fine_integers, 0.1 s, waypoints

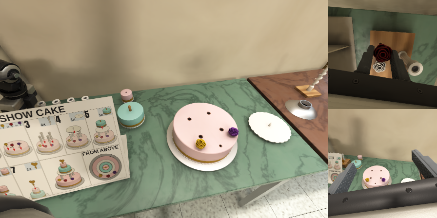R 259 -308 556, 76 63 -16, 65 -73 22, 110. L 325 638 124, -7 23 -97, 94 34 1, 32. Base. Head 18 46. Camera 117 25 572, 66 21 -72, 31 -95 0
25875,-30760,55633,-19619,-9681,-18105,11000,32545,63798,12437,-16938,-24047,-2138,3249,0,0,0,3147,8061

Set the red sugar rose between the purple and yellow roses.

25898,-30710,55740,-19620,-9677,-18106,11000,34115,62205,16437,-18199,-23136,-2183,2550,-100,0,0,2989,7952
